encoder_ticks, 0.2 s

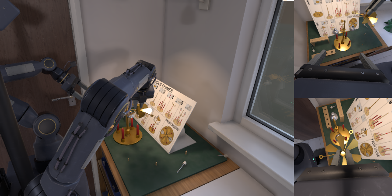R joints -18 32 25 78 -13 66 -38, 461 75 279, 6 43 -90, 99 -16 0, 17. L joints 6 -48 -11 131 3 55 -46, 264 282 283, 67 -25 -70, -36 -93 0, 110. Torso joints 498. Base. Camera 133 -667 717, 40 80 -44, 90 -44 2
1843,2415,2337,2938,1905,2802,1617,17,2114,1507,1926,3536,2086,2677,1528,110,498,0,0,2048

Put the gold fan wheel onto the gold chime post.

1727,2448,2292,2868,1862,2802,1800,10,2113,1507,1925,3536,2086,2677,1528,110,498,0,0,2048
